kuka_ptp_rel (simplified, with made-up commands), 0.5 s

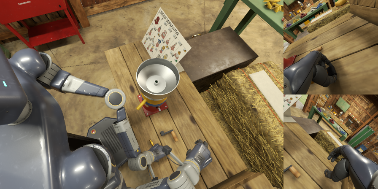R joints 94 39 -56 119 54 -82 -8, 423 -400 218, 25 0 -97, 97 0 25, 32, tips 15 24 124, 24 70 125, 6 70 125, -10 40 66, -22 39 60. L joints -56 71 -101 43 44 -69 115, 286 -352 15, -2 -18 -98, -100 10 0, 17, tips 15 -24 124, 15 -69 126, 6 -44 71, -10 -40 63, -21 -39 58. Torso joints 536. Base. Camera 229 -263 864, 23 32 -92, 80 -60 -1

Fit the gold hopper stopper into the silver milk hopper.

R: PTP_REL {A1 -0.04, A2 0.08, A3 0.04, A4 0.05, A5 0.03, A6 -0.05, A7 0.10}
L: PTP_REL {A1 4.65, A2 3.40, A3 -0.70, A4 9.13, A5 0.91, A6 -4.44, A7 1.38}
L: GRIP(1.7)
L: SET_middle({middle_x 0.1, middle_y 0.0, middle_z -1.1})
